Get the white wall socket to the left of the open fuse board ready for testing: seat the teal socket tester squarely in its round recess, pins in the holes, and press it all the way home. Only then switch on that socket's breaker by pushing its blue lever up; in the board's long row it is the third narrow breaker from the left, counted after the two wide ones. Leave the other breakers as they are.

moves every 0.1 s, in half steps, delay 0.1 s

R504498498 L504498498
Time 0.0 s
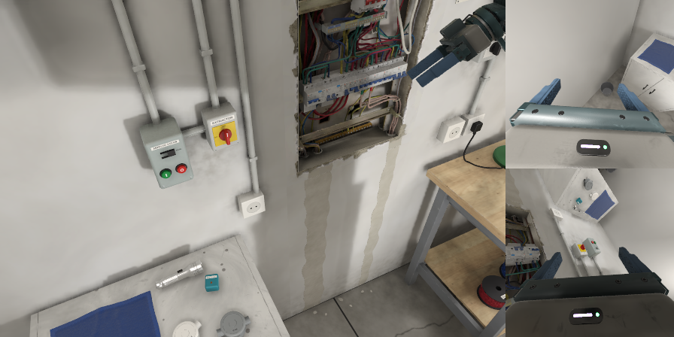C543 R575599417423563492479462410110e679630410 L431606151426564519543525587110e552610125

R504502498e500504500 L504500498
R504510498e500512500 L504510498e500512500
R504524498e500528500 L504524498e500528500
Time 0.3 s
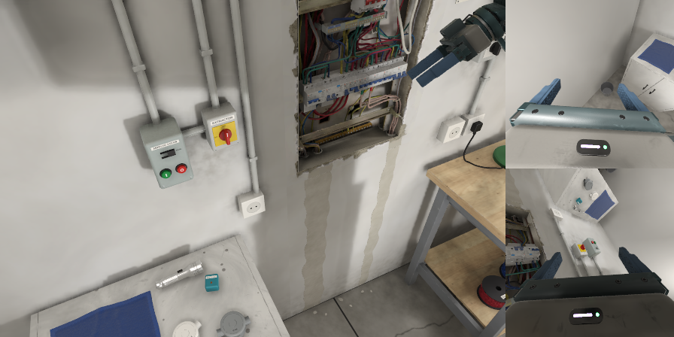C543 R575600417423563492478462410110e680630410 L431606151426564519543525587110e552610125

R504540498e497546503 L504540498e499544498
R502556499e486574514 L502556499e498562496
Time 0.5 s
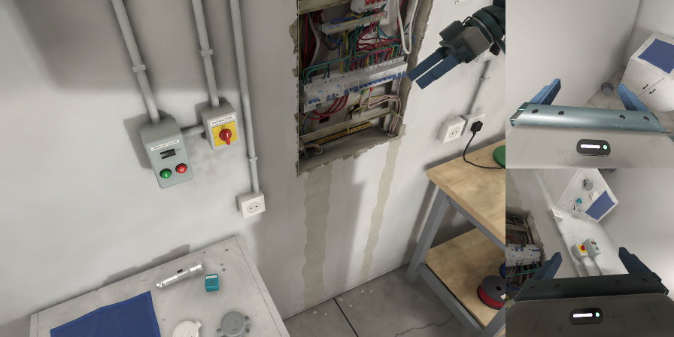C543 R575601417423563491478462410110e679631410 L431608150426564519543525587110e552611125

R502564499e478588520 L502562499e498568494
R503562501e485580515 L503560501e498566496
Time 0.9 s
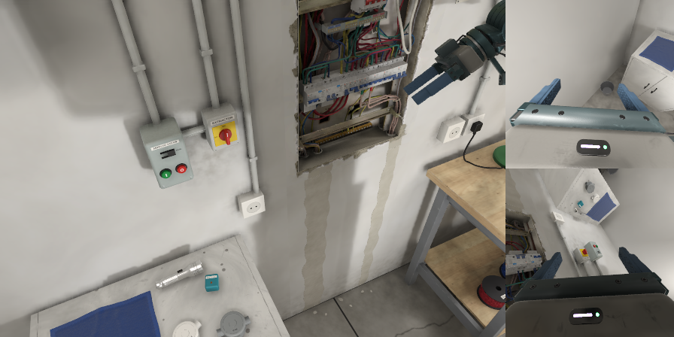C543 R575611417423563491479461410110e677644413 L431617150426564519543525587110e552621124

R506554498e498558501 L506554498e500558500
R506554498e498560501 L506554498e500558500
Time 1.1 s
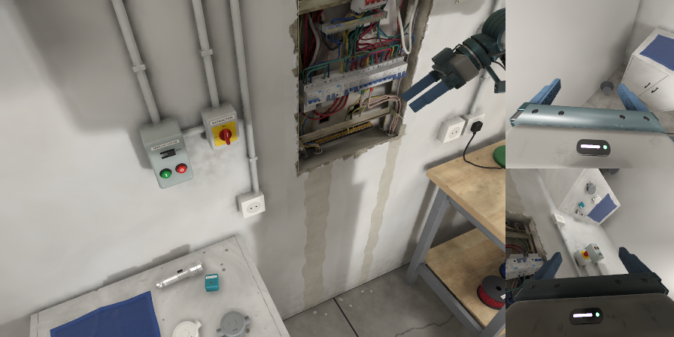C543 R575615417423563491478462410110e676649413 L431622151426564519543525587110e552626124

R504556498e498558501 L504554498e500556500
R502554499e502554499 L502554499e500554500
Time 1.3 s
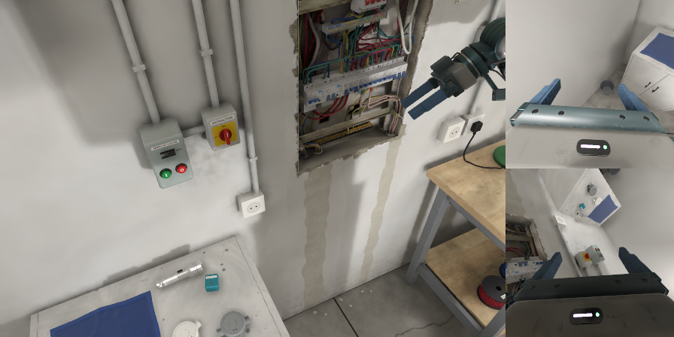C543 R575620417423563491479462410110e676653413 L431626150426564519543525587110e552631124

R502554499e502552499 L502552499e500554500
R504550498e507546495 L502550499e501550502
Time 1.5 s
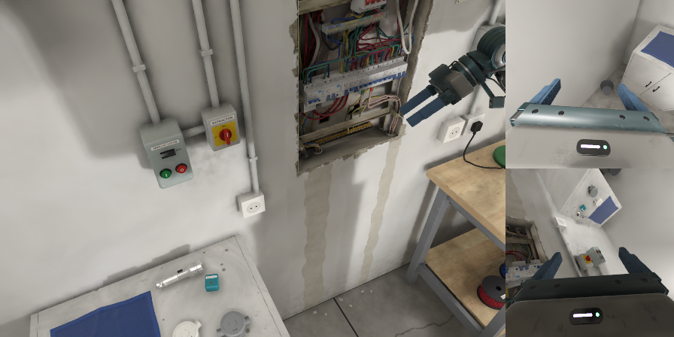C543 R575624417423563491479462410110e676658413 L431631150426564519543525587110e552635124

R504552498e502554499 L504552498e500554500
R504550498e503552497 L504550498e501552502
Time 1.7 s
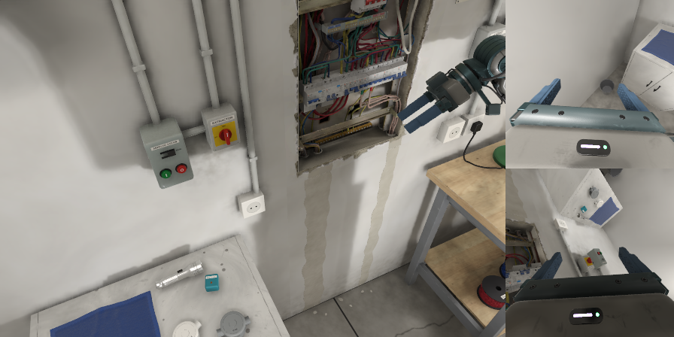C543 R575629417423563491479462410110e676662413 L431635151426564519543525587110e552640124

R504550498e502552499 L504550498e501552502
R502544499e514532488 L502544499e502542506
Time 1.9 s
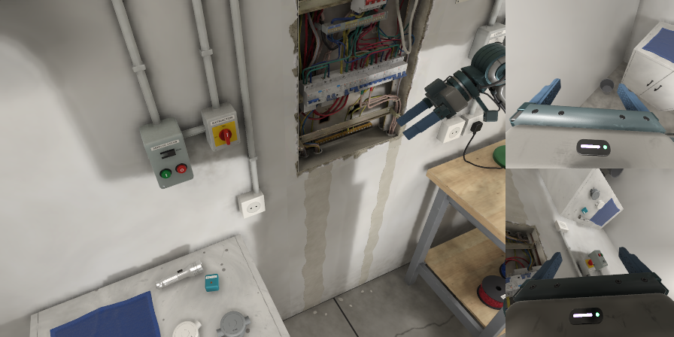C543 R575632417423563491478462410110e676666413 L431639150426564519543525587110e552644124

R503534501e524510475 L502532499e503530507
Re521498478
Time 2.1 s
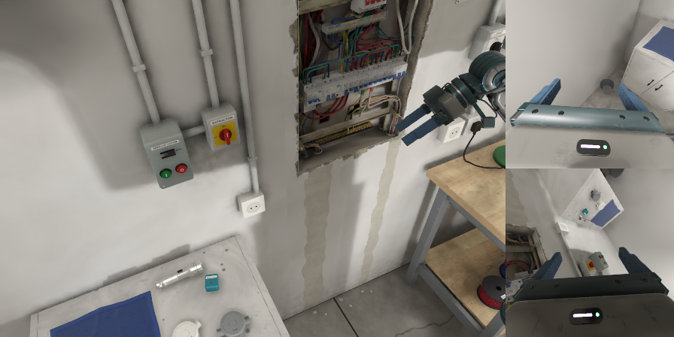C543 R575637417423563491479461410110e677670412 L431644150426564519543525587110e552648124

R506506498
hold
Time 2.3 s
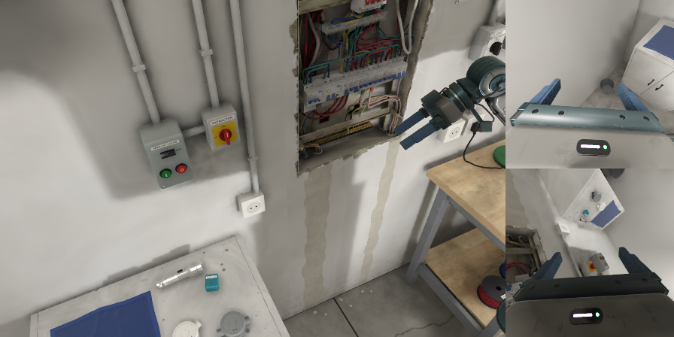C543 R575639417423563491478462410110e679670410 L431646151426564519543525587110e552649125

hold
hold
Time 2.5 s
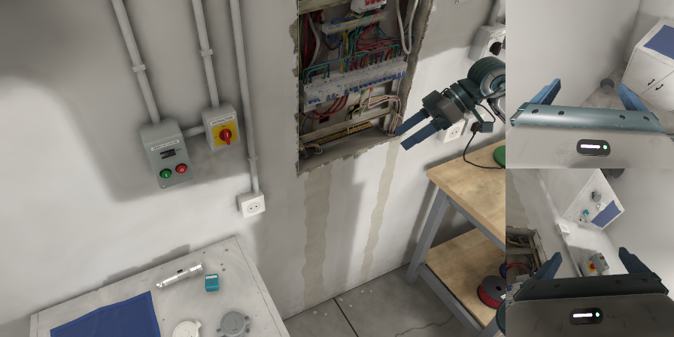C543 R576639417423563492478462410110e680669409 L431646150426564519543525587110e552649125

hold
R498502501498500501464 L503500501
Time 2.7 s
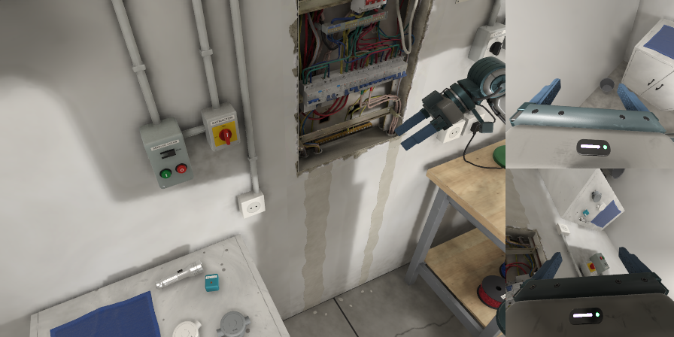C543 R576639417423563492478462410110e680669410 L431646150426564519543525587110e552649125

R476510504490500502500
R446522510479498502500
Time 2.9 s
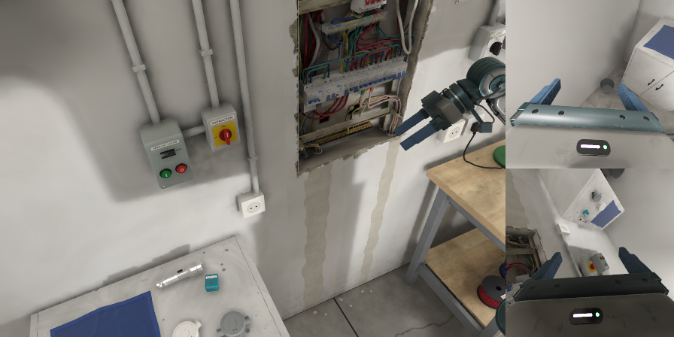C543 R575639417423563491478461410110e679670410 L431646151426564519543525587110e552649125

R416538515467496503500
R394550522457496507500
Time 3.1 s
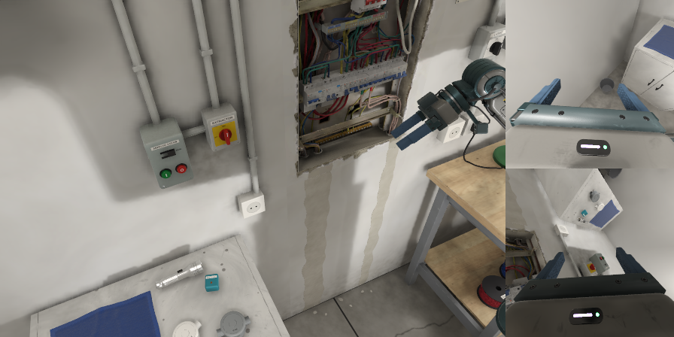C543 R572641417423562488479457412089e678669410 L431646150426564519543525587110e552650125

R386556523452498509500
R386560523449500512500
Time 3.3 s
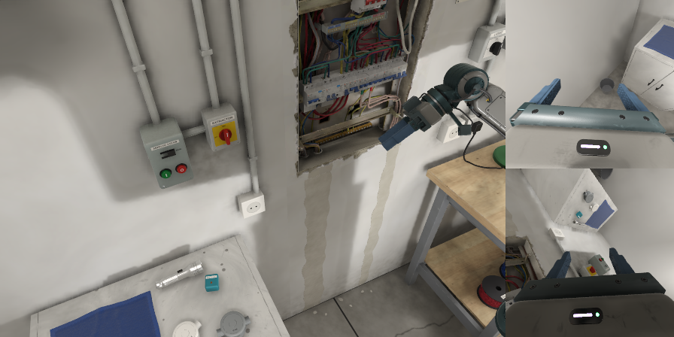C543 R564644419422560481481448417074e676666411 L431646150426564519543525587110e552650125

R394560522448500515500
R400560520449502519500
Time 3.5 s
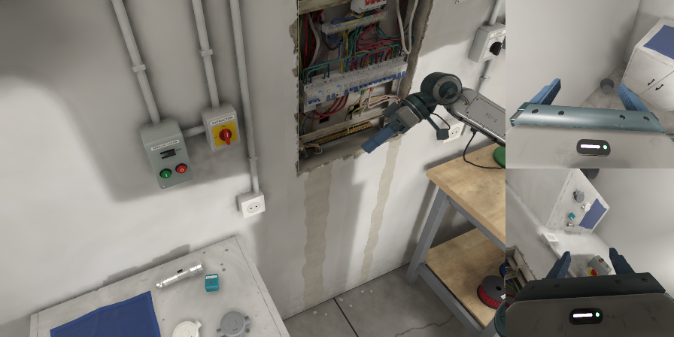C543 R554649421421555472483437425074e673664412 L431646151426564519543525587110e552650125

R408560519450504521500
R412560517452506524500
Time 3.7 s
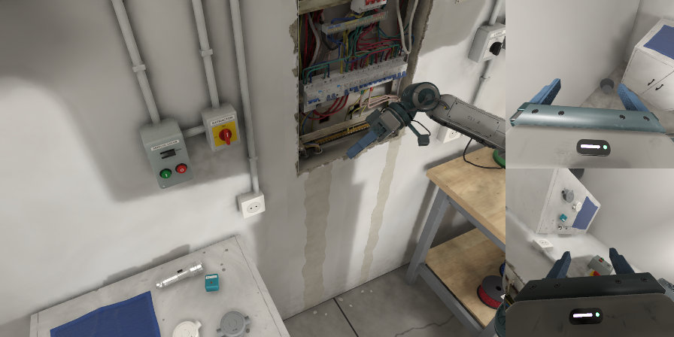C543 R546654422419547465486426434074e669664414 L431646151426564519543525587110e552650125

R421562513454506525500
R428564510455508527500
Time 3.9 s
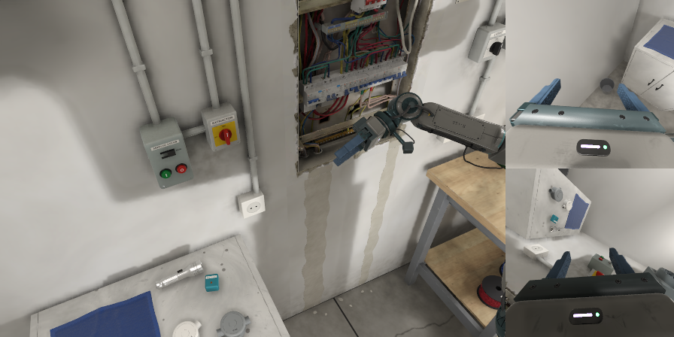C543 R539659423416537460490417445074e666666416 L431646151426564519543525587110e552650125

R437564509455510527500
R444564506456514529500
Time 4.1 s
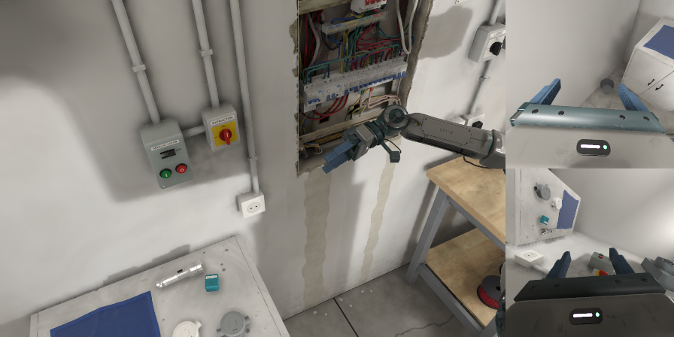C543 R532664424413525457495410456074e664670418 L431646151426564519543525587110e552650125

R452564505458516528500
R458564502459518528500e487624516
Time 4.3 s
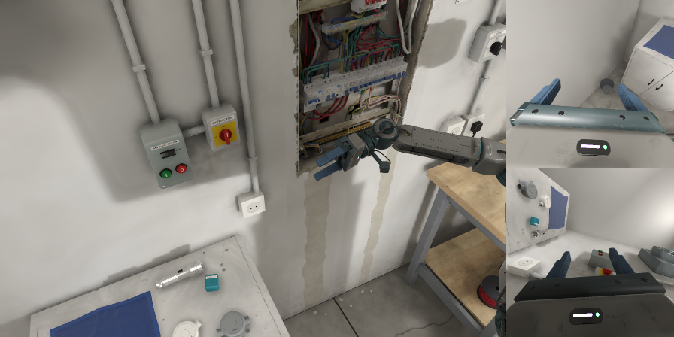C543 R527670425410513458501405468074e662675420 L431646151426564519543525587110e552650125

R464562502459522526500e490592508
R468564500460524523500e490588502
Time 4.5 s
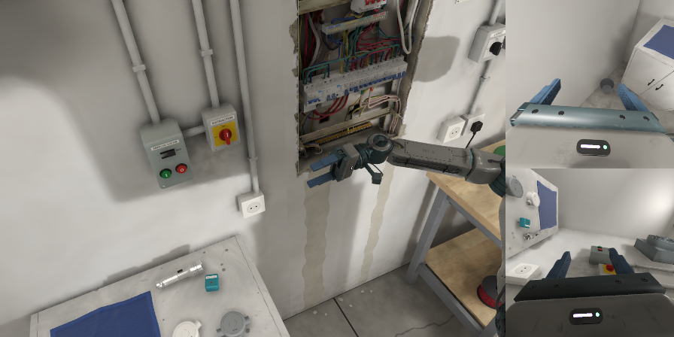C543 R524675425408501461508403479074e661685422 L431646151426564519543525587110e552650125

R470566501458528519500e493604499
R472566501459530517500
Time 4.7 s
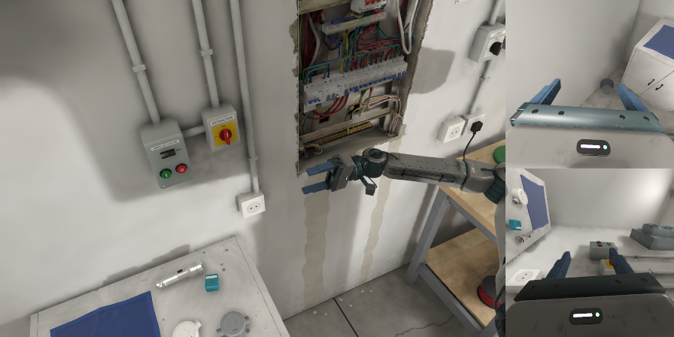C543 R520680425406490467514401490074e660692422 L431646151426564519543525587110e552650125

R474568500460532512500
R474570500460532508500
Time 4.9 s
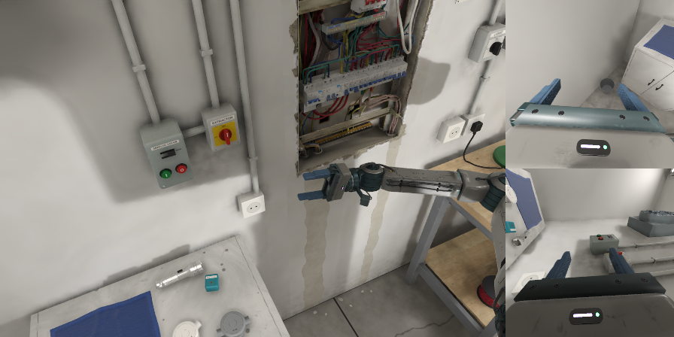C543 R518685425404482476518402500074e659702422 L431646151426564519543525587110e552650125

R471570499460532503500
R468570496459534500500
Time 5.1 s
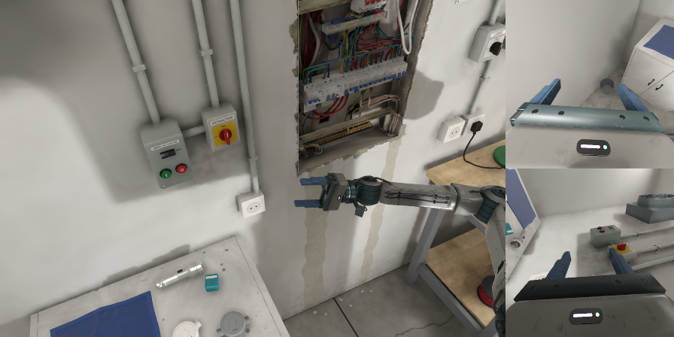C543 R516691426403477487522403509074e658714420 L431646151426564519543525587110e552650125

R465570495459534495500
R463570494460532488500
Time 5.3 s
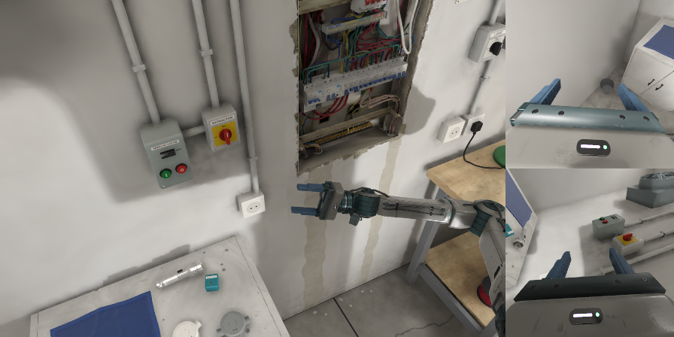C543 R513697426403476499523404518074e655727418 L431646151426564519543525587110e552650125

R459572491460530482500
R456572488460528477500
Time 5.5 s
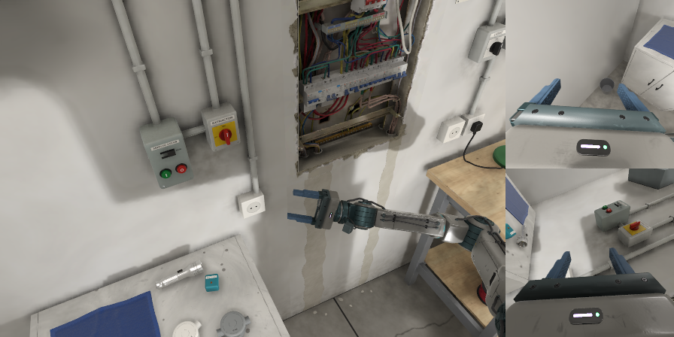C543 R510702425403478511524406526074e650739413 L431646151426564519543525587110e552650125

R453572485460524476500
R449570482459522474500
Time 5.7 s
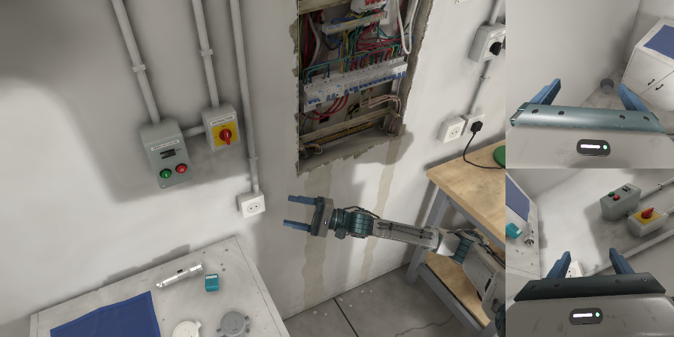C543 R506708425403486520521408534074e643750408 L431646151426564519543525587110e552650125

R444568480460518471500
R443564476461516469500
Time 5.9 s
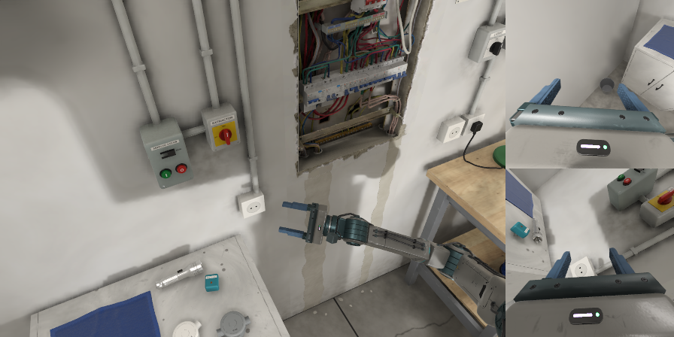C543 R502714424404495528517412543074e635759403 L431646151426564519543525587110e552650125

R440562475460512467500
R439560473459510465500
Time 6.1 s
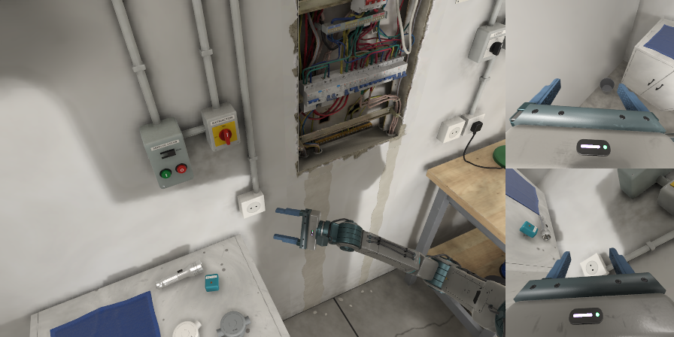C543 R497720422405506532512416552074e624766397 L431646150426564519543525587110e552650125

R437558474459508465500
R437556474459508465500
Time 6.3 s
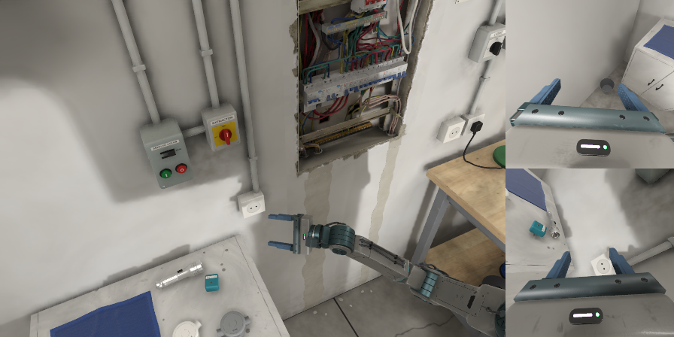C543 R492724420408518534507421561074e614770391 L431646150426564519543525587110e552650125

R437554474459508465500
R437552474459506465500
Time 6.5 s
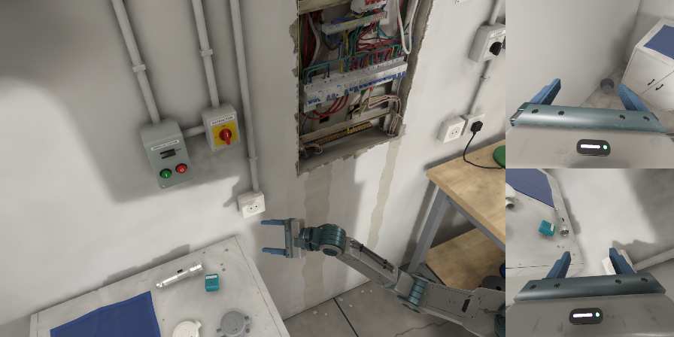C543 R487729418411531533501428569074e603772386 L431646150426564519543525587110e552650125

R437552474459506465500
R437550474461506464500
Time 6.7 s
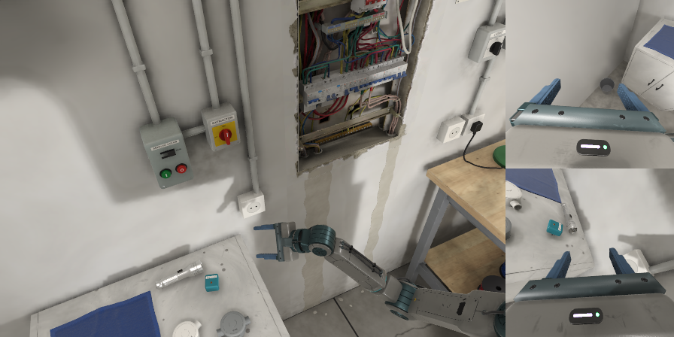C543 R482734416415543531496436577074e593772382 L431646150426564519543525587110e552650125

R435550473461506464500
R435548473461506464500
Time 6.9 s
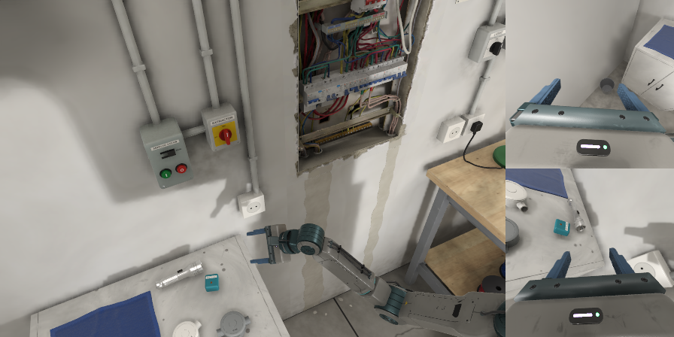C543 R476738414420554527491446584074e583770378 L431646150426564519543525587110e552650125

R433546474461506464500
R432544472461508464500
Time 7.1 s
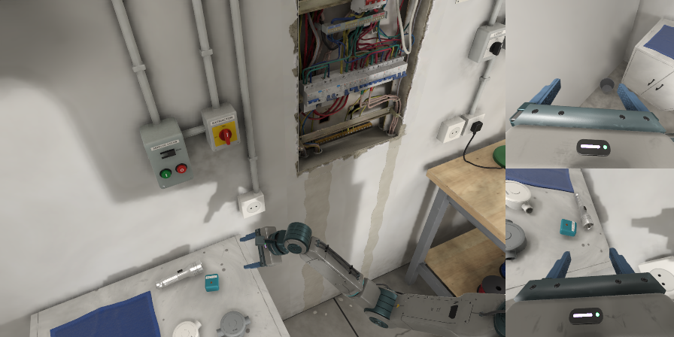C543 R472741412425562523488453588074e575767375 L431646150426564519543525587110e552650125

R432542472461508464500
R431542470461508464500
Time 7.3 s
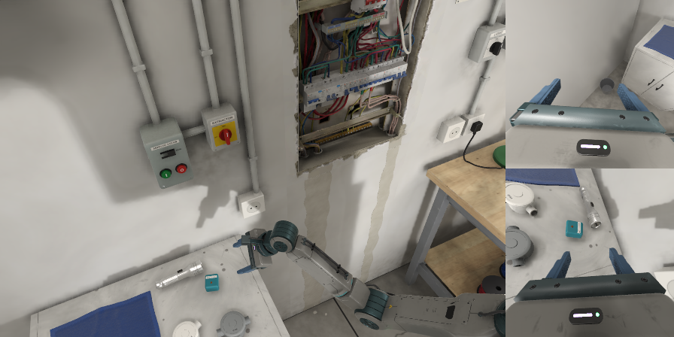C543 R465746410434573516485467593074e567762373 L431646150426564519543525587110e552650125

R433538469464508465500
R440534471468508470500
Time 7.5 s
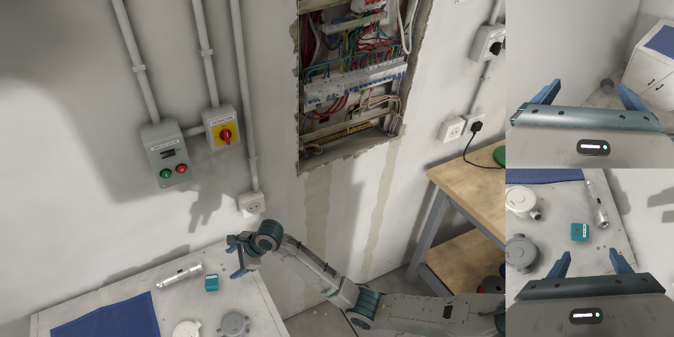C543 R459750407442581509485479597074e559756371 L431646150426564519543525587110e552650125

R453526476475506476500
R469518483482504483500
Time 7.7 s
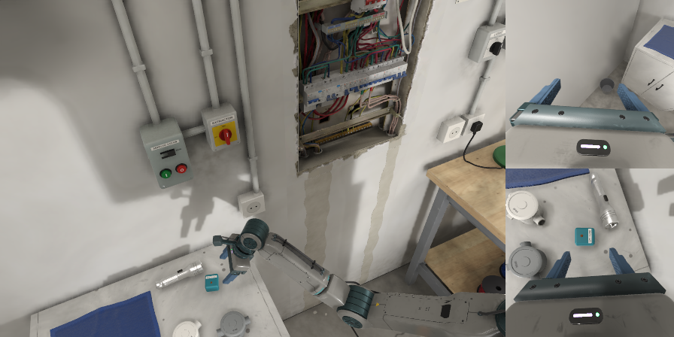C543 R454753405450587502486490598074e553750370 L431646150426564519543525587110e552650125

R483510490489502489500
R491504495493502494500
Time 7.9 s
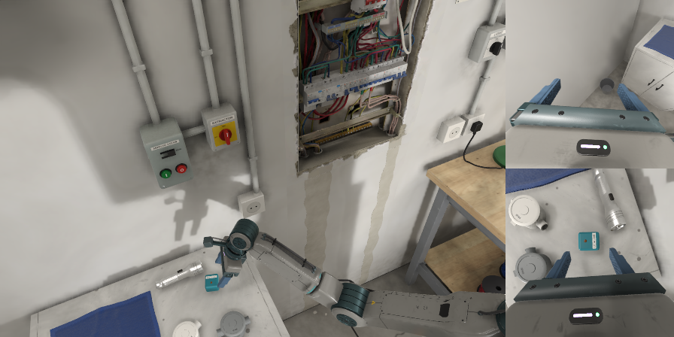C543 R451755403455589497487496599074e549745369 L431646150426564519543525587110e552650125

R495502498
hold
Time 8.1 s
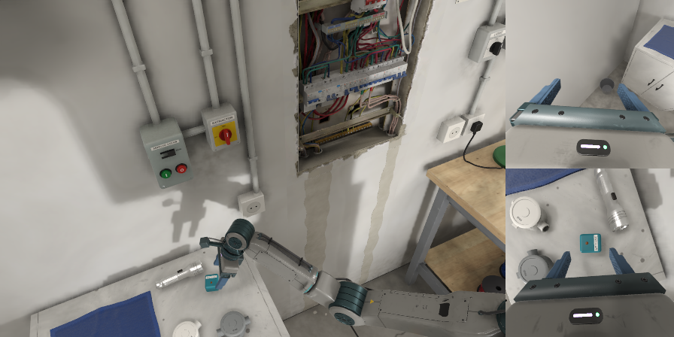C543 R449756402457590495487499599074e547744369 L431646150426564519543525587110e552650125

hold
hold
